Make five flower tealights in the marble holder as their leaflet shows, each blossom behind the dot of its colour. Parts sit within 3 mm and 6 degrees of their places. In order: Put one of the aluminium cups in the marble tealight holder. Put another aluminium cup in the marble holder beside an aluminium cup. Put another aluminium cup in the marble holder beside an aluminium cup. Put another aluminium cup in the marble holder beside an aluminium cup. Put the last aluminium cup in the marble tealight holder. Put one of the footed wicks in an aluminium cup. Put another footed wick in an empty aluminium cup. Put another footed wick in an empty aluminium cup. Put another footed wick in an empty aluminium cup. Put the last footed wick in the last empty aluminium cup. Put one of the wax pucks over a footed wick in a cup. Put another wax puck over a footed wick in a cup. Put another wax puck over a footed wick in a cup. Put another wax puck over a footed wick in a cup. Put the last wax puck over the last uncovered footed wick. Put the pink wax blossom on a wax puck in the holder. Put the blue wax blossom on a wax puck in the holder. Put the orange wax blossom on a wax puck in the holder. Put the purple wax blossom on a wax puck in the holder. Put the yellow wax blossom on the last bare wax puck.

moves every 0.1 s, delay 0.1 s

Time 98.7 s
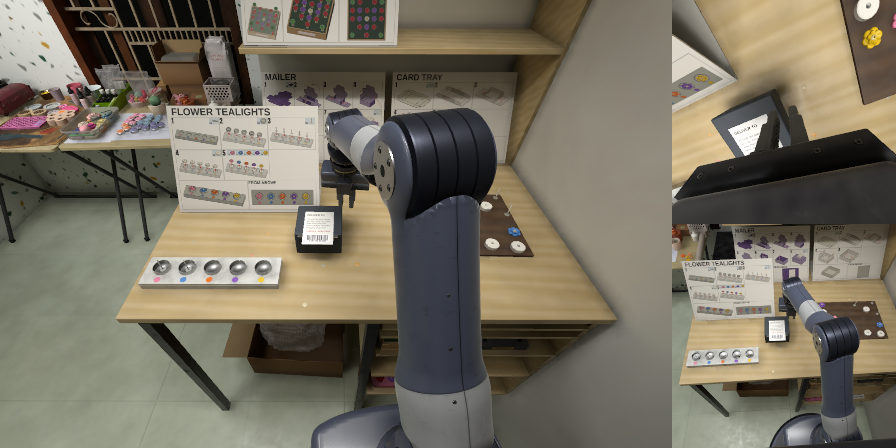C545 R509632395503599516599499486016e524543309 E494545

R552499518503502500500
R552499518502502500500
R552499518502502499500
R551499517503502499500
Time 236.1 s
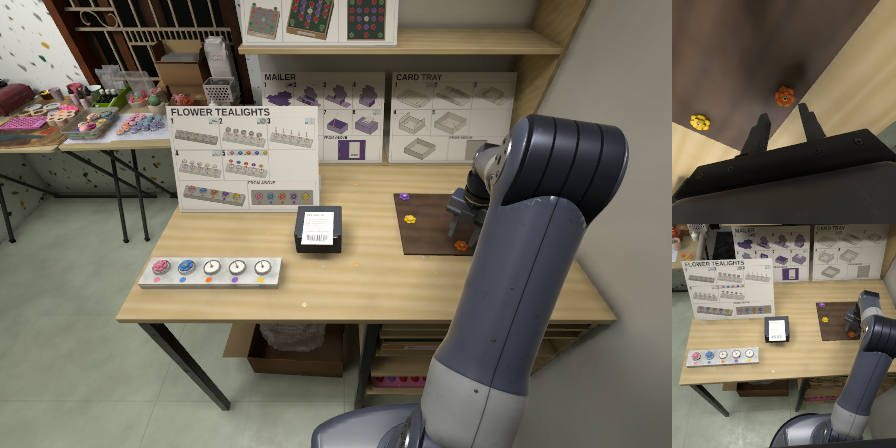C545 R581648379500600500576500435042e556547311 E494545

hold
hold
hold
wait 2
R499499499
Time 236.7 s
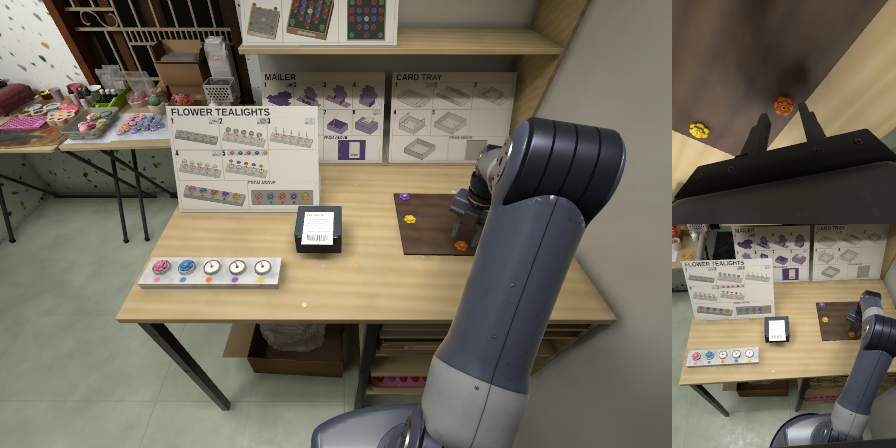C545 R583649380500600500576500435042e557548312 E494545

R498499499
hold
hold
hold
R500504499
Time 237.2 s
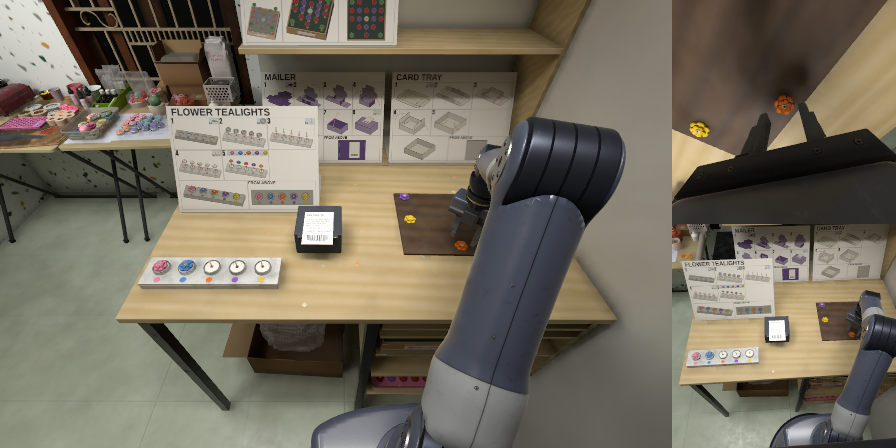C545 R583649380500600500576500435042e557547312 E494545

R501508500
R501511500
R500512500
R500510499
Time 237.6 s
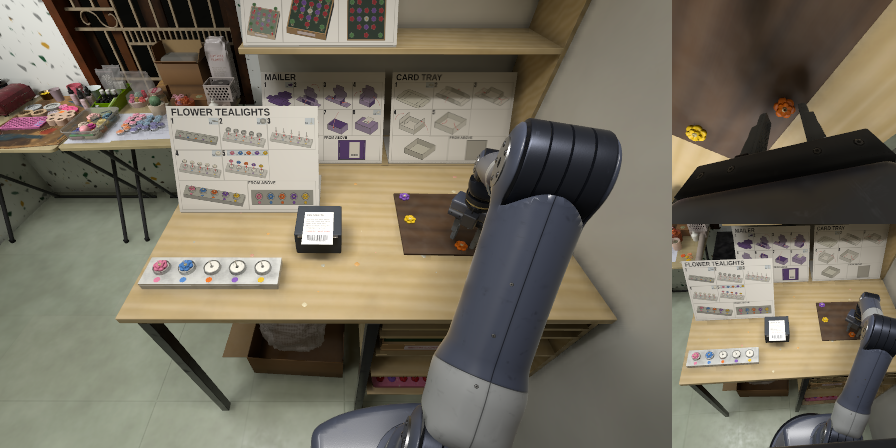C545 R583652380500600500576500435042e557549313 E494545

R500507499
hold
R500501499
R500500499500500500497
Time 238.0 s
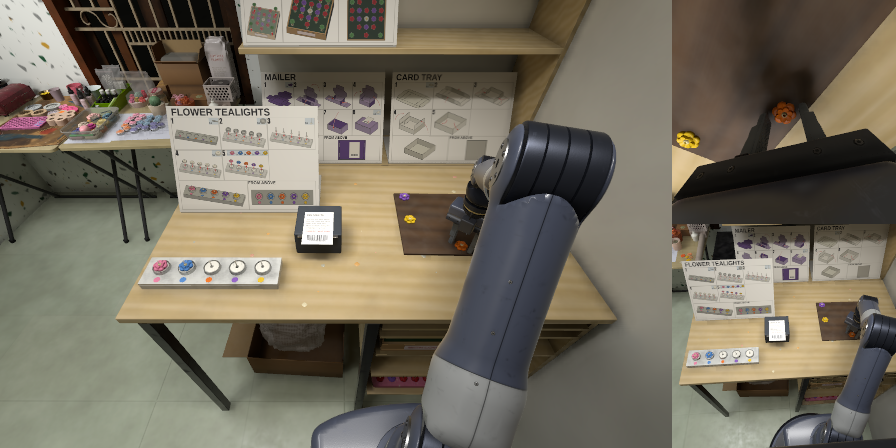C545 R583656380500600500576500435042e558550315 E494545

hold
R500499500500500500497
hold
R500499499500500500497
